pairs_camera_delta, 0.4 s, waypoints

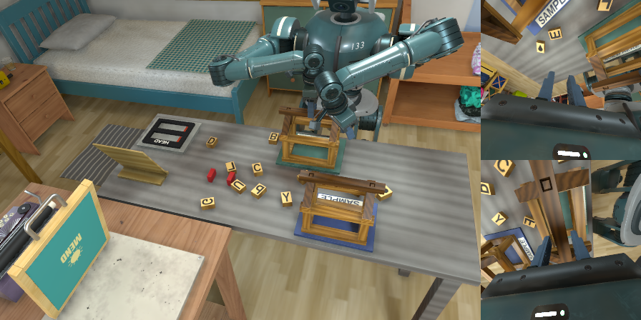R 252 -174 1234, 13 69 71, 33 -71 63, 38. L 326 -85 1075, 46 52 71, -35 -63 69, 25. Base. Camera 1001, -12 -70 -70

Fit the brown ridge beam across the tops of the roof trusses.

R: position x=-44 y=-34 z=-28 rotation rx=-0.1 ry=+0.0 rz=+0.0 grip=+41 | L: position x=+0 y=+0 z=+0 rotation rx=-0.1 ry=+0.1 rz=+0.0 | base forward=+0 left=+0 turn_left=+0.0
